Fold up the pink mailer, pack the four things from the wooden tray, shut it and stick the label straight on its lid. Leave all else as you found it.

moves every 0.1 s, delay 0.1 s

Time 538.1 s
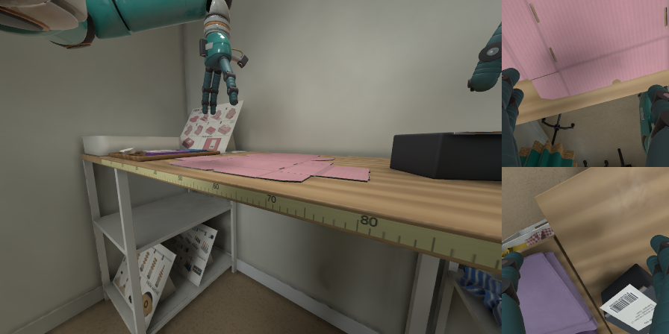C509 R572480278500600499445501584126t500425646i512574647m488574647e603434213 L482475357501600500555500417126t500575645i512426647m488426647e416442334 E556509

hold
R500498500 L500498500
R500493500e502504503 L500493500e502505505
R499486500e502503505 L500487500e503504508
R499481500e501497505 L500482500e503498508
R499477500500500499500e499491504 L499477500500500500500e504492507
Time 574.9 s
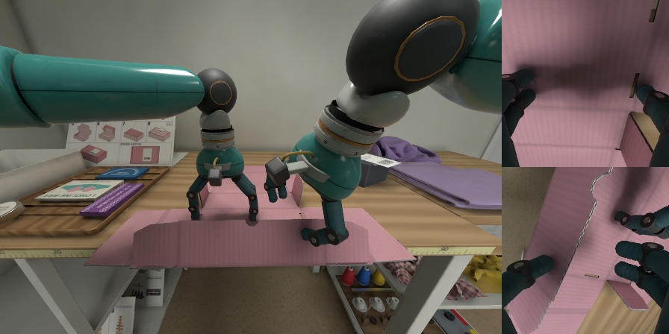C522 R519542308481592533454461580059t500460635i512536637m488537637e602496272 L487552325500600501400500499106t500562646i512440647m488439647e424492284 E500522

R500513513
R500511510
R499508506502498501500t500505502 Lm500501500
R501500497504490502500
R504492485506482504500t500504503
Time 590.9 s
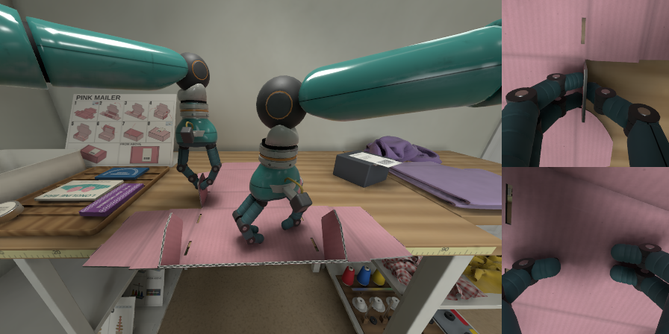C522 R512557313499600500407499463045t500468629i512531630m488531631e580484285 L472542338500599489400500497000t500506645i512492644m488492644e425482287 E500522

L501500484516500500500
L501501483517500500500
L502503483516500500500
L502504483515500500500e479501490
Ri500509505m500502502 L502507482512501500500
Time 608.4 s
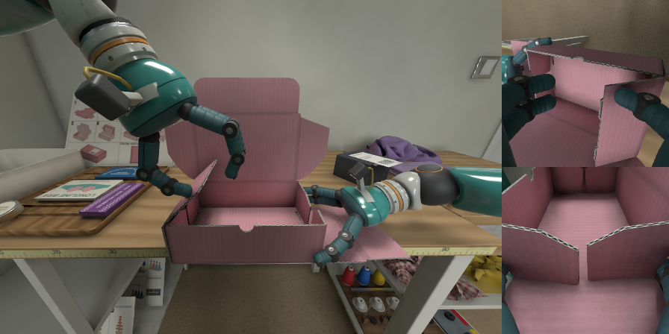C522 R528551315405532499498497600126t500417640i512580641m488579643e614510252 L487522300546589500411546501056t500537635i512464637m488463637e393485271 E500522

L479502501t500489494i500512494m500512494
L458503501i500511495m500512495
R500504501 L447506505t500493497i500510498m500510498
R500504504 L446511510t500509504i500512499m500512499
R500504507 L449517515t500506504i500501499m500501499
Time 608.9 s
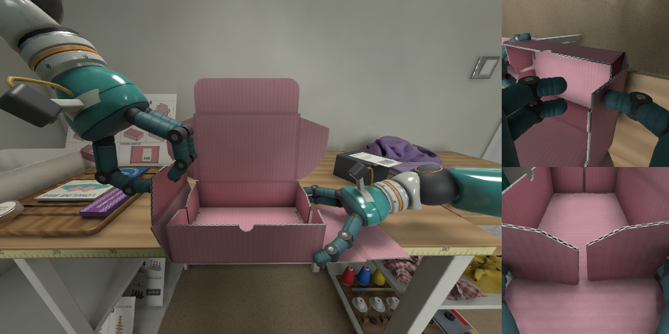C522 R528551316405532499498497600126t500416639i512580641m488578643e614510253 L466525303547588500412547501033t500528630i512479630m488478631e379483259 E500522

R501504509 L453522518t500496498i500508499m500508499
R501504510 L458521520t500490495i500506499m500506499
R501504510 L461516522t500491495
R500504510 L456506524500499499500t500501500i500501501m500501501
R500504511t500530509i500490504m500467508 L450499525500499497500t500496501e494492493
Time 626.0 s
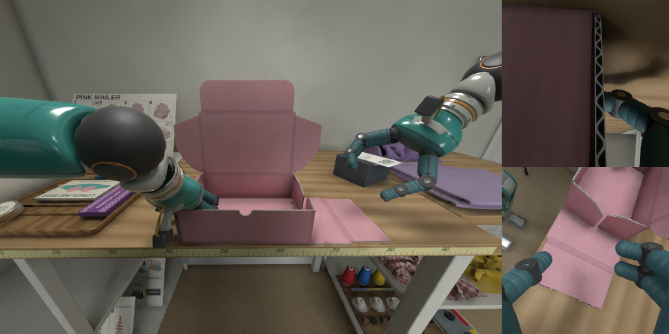C522 R557530320431572496458464583060t500459642i512536637m488536637e626481254 L470554326501580560400501500004t500510629i512489629m488489630e398497271 E500522

R504500501513485496500t500500499i500501499m500501499
R504499501513484497500t500502498i500499500m500499500
R504500501513484497500t500507494i500496499m500496499e500496501 L500503501500500497500
R503500502513485496500t500499496i500502501m500502501 L499502501500500495500
R503501502513485496500 L499502500500499494500
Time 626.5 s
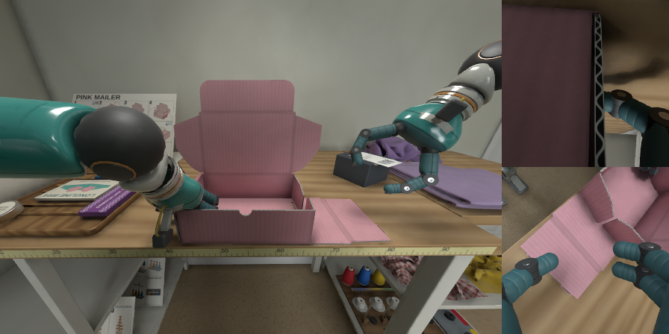C522 R560530320438578496432449553047t500468637i512532636m488532636e625479255 L470554326503580559400503501004t500510629i512489629m488489630e397497270 E500522

R504502502513485497500 L499502500501499493500
R504503501513485497500m500502500 L499502500501500493500
R504504501513484496500 L498502500500500493500
R503507502513484496500 L499502500500500493500e492498493
R503512502512486497500 L499502500500500494500
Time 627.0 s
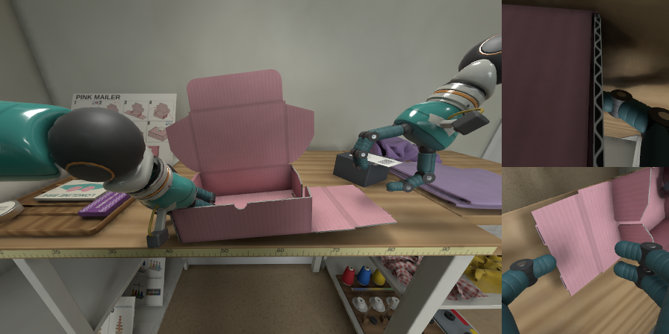C522 R562531321444583498419446521056t500463636i512536637m488536637e625480255 L470554326511580559401514500004t500510629i512489629m488489631e393497267 E500522

R502524503509491499500
R498533504504495500500
R490523503
R481508501501500500500
R477499500
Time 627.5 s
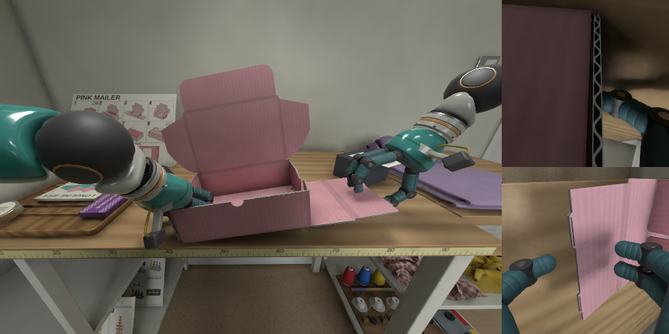C522 R560542323446584500416446501056t500463636i512536637m488536637e622487256 L470554326515579559402518501004t500509629i512489629m488489631e391496266 E500522

R479496500e495498508
R482490500e496494508 L500502501500499502500
R485485500499500498500 L500502501500499505500
R483477501 L501502500500500506500
R479474500500500498500 L501502500500500507500
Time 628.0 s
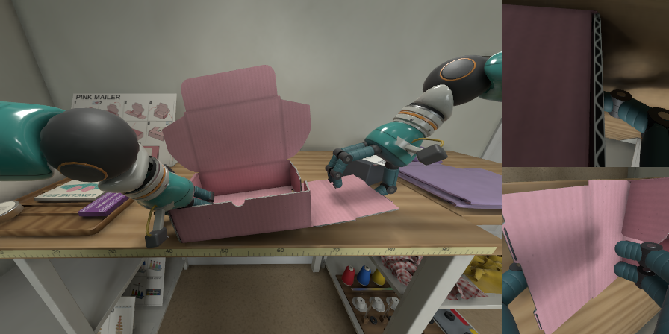C522 R551538323447585501415447501056t500462636i512536637m488536637e620484259 L470554326512580559401515500004t500509629i512488629m488489631e393496267 E500522

R473473500500500498500 L501502500500500507500
R468474500500500498500 L501503500501500507500
R463478500500500498500 L501503500501500507500
R460482500500500497500 L501503500500500506500
R458488500t500502499
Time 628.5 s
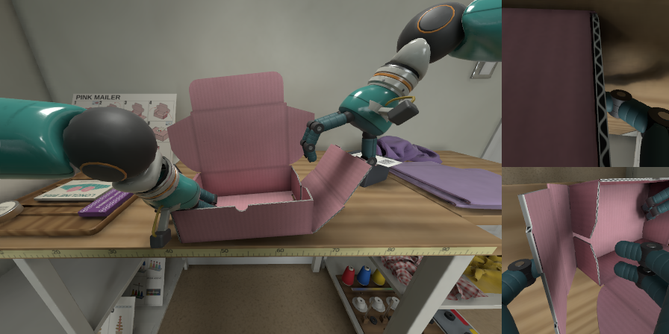C522 R536525323450587501413450501058t500461636i512536637m488536637e614479267 L470554326504580560400504501004t500510629i512488629m488489631e397496270 E500522

R458494500500500498500t500503499e473495520
R459501500e472497519
R462504500
R476505500
R491502500
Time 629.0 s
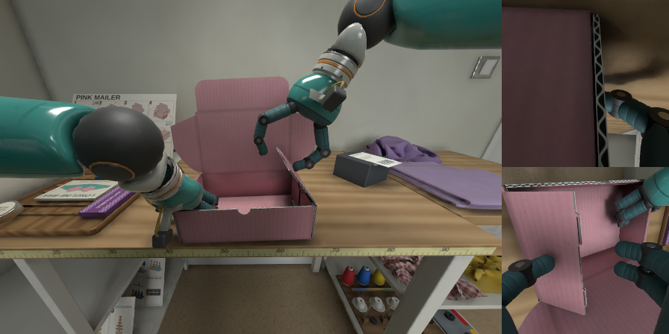C522 R512523323453589501411453501057t500462635i512536637m488536637e598478279 L470554326501580560400501500004t500509629i512488629m488489631e398496271 E500522

Rt500502500
Rt500502500
hold
R503501500t500503498i500497494m500496494
R521502501t500512495i500489494m500488494
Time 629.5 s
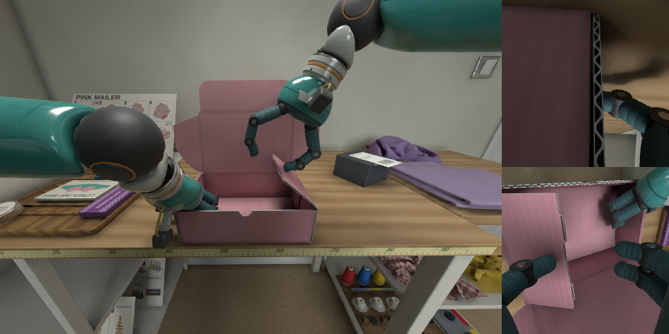C522 R512523323453588501412453501056t500463635i512536637m488536637e598478278 L470554326501580560400501500004t500509629i512488629m488489631e398496271 E500522

R541503501t500511495i500489495m500489495
R553506501i500490498m500490498
R554510500t500493503i500488499m500488499
R551517500t500493504i500499499m500499499
R548522501t500497502i500498499m500498499e523502478
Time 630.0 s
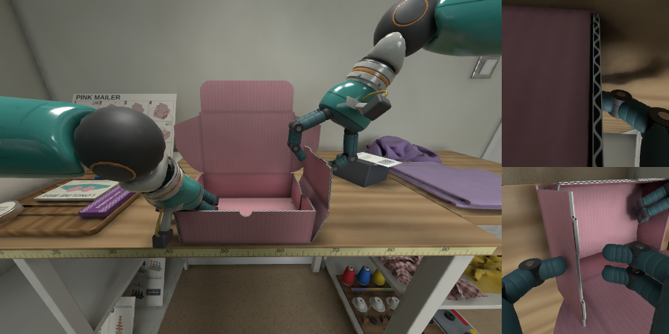C522 R535526323453588501412453501033t500470632i512520631m488519630e614480267 L470554326501580560400501500004t500509629i512488629m488489631e398496271 E500522

R543521501t500509495i500494499m500494499
R539515501t500510494i500492499m500492499
R543507500500500501500t500498498i500498501m500499501
R550499501500500503500t500502500i500499501m500500501
R549504500500500504500t500505501m500500501
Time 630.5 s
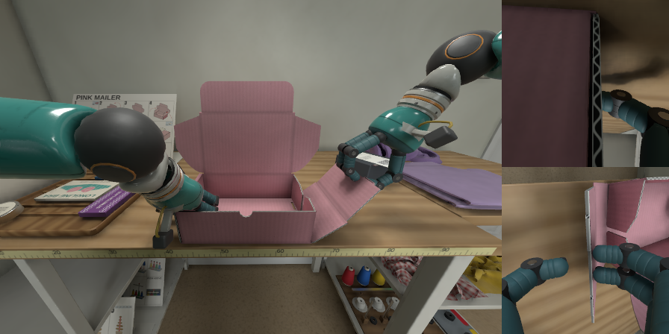C522 R557534323452588501412452501023t500475628i512515630m488515630e622480258 L470554326501580560400501501004t500509629i512488629m488489631e398496271 E500522

R540516500500500505500t500508500
R524528500t500507500
R510532500500500502500t500505499i500497499m500497499e499512498
R501521501t500510495i500492496m500492496
R500508500t500501499i500499499m500499499
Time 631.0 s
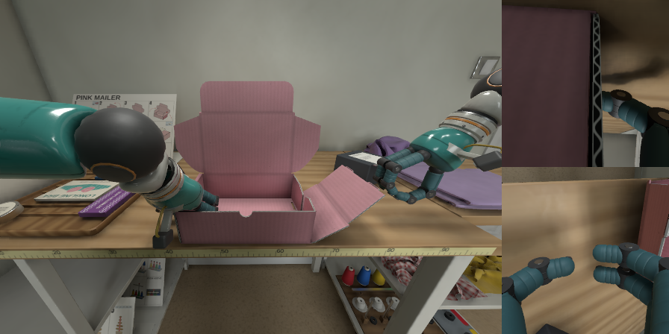C522 R574544322446584501416446501013t500483629i512513630m488514630e626485252 L470554326501580560400501501004t500509629i512488629m488489631e398496271 E500522

R500501500t500499501i500503501m500503501
Rt500497503
hold
Rm500501501
R500499501
hold
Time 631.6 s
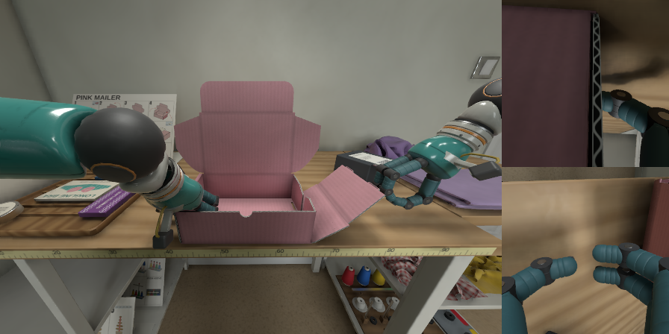C522 R574545322446584501416446501014t500484629i512515630m488515630e626485251 L470554326501580560400501500004t500509629i512488629m488489631e398496271 E500522

hold
hold
R493500502t500492500i500509500m500508500
R485500504500499501500t500485500i500516500m500516500
R478499503500499503500m500514500
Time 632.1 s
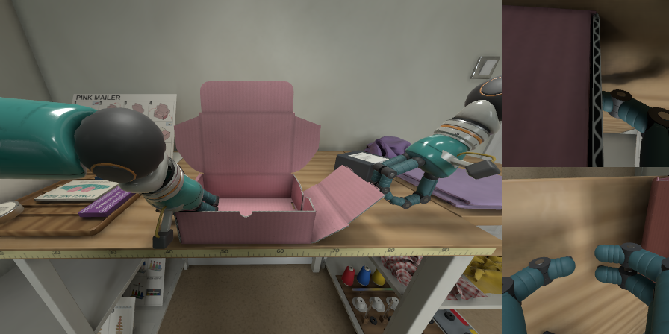C522 R571545323445584501416445501028t500476630i512522630m488522631e625485253 L470554326501580560400501500004t500509629i512488629m488489631e398496271 E500522

R475499501499500506500
R472499500500500509500
R469499500500500511500
R465499500500500511500
R463497500500500511500e492513505
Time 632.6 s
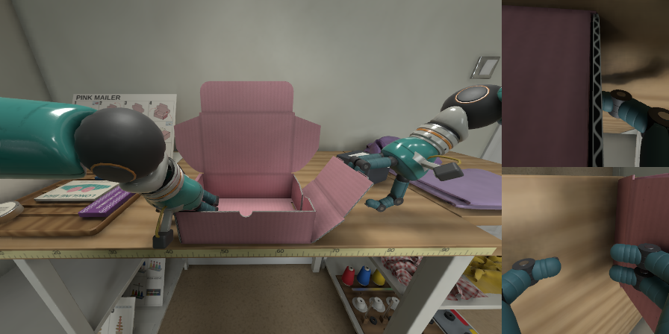C522 R557544324434575500425434501045t500468629i512530630m488530631e622490255 L470554326501580560400501500004t500509629i512488629m488489631e398496271 E500522

R464494500500500511500e492510505
R467492500500500510500
R467491500500500508500i500500501
R466493500500500505500
R465495500500500500500
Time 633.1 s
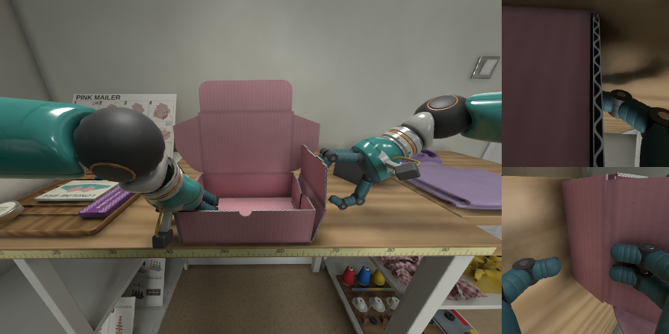C522 R537540324422563500437422501045t500468629i512530631m488530631e617496258 L470554326501580560400501501004t500509629i512488629m488489631e398496271 E500522

R467498500501500494500
R476501499503503487500
R486505499505505482500i500503501
R493507499507506478500e497474514
R495508499509506477500i500503502e493475516
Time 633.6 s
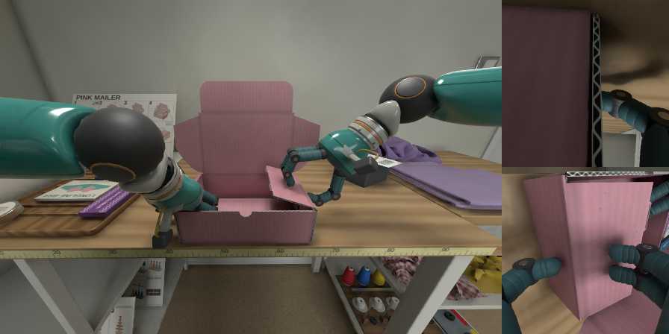C522 R525541324440580509420440500044t500468630i512530630m488530631e612489266 L470554326501580560400501500004t500510629i512488629m488489631e398496271 E500522

R496508500510506478500i500503502e490481515
R497508500511506479500
R498508500511505479500i500501501
R499508501510503480500
R500504501507502488500i500499500
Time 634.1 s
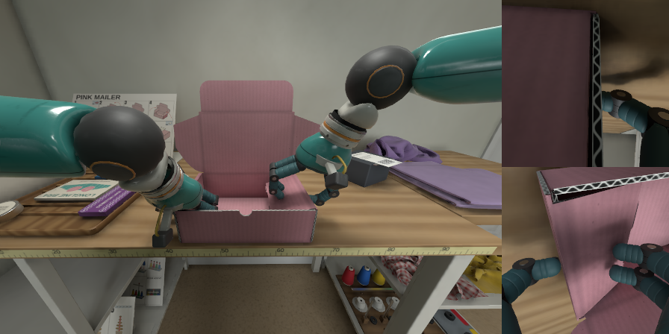C522 R525545324476592530403475500046t500468630i512533631m488530631e604482274 L470554326501580560400501500004t500510629i512488629m488489631e398496271 E500522

R500502501503501495500
Ri500498500 Li500513493m500518489
Ri500497500
R501502501500500499500t500506500i500499500m500496500
R502508501501500493500m500495500
